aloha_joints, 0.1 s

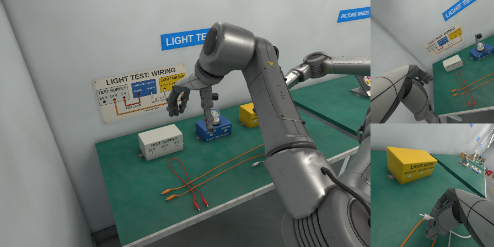R joints 74 30 -89 94 -115 100 -8, 525 -95 48, 12 11 -99, 4 -99 -10, 0, tips 18 39 121, 20 60 123, 7 48 68, -11 46 60. L joints -15 90 49 127 91 -86 34, 448 505 453, 0 0 -100, -100 0 0, 104, tips 9 10 133, 25 -112 135, 7 -113 135, -11 -113 131. Torso joints 767. Base. Camera 46 898 777, 64 -57 -52, -68 -73 -4
[-0.267, 1.576, 0.859, 2.217, 1.593, -1.502, 0.591, 1.00, 0.009, 0.010, 0.133, 0.025, -0.112, 0.135, 0.007, -0.113, 0.135, -0.011, -0.113, 0.131, 1.294, 0.529, -1.561, 1.633, -2.007, 1.748, -0.147, 0.00, 0.018, 0.039, 0.121, 0.020, 0.060, 0.123, 0.007, 0.048, 0.068, -0.011, 0.046, 0.060, 0.767, 0.000, 0.000, 0.000]

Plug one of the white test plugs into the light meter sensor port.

[-0.267, 1.576, 0.859, 2.216, 1.592, -1.502, 0.591, 1.00, 0.009, 0.010, 0.133, 0.025, -0.112, 0.135, 0.007, -0.113, 0.135, -0.011, -0.113, 0.131, 1.265, 0.578, -1.528, 1.585, -1.968, 1.740, -0.090, 0.00, 0.020, 0.062, 0.111, 0.023, 0.039, 0.110, 0.007, 0.048, 0.068, -0.011, 0.046, 0.060, 0.767, 0.000, 0.000, 0.000]
